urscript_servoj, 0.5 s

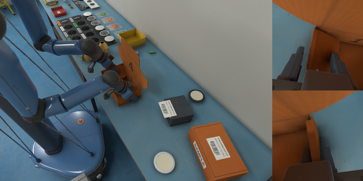R joints -12 -9 110 1 -72 -3, 475 -127 825, 47 12 -88, 26 -97 0, 13. L joints -38 -10 118 -23 -88 51, 416 62 868, 50 11 -86, 26 -96 3, 55. Torso joints 695. Base. Camera 344 -687 1578, 16 61 -77, 97 -25 0
servoj([-0.2086, -0.1613, 1.9268, 0.0245, -1.2616, -0.0530]) # right
rq_move(220) # right
servoj([-0.6694, -0.1751, 2.0656, -0.4059, -1.5348, 0.8839]) # left
rq_move(105) # left
set_torso([0.695])
set_base([0.000, 0.000, 0.0000])

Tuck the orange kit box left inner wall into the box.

servoj([-0.2011, -0.1716, 1.9244, 0.0371, -1.2334, -0.0762]) # right
rq_move(245) # right
servoj([-0.6128, -0.1835, 1.9786, -0.3979, -1.4457, 0.8593]) # left
rq_move(145) # left
set_base([0.000, 0.000, 0.0004])
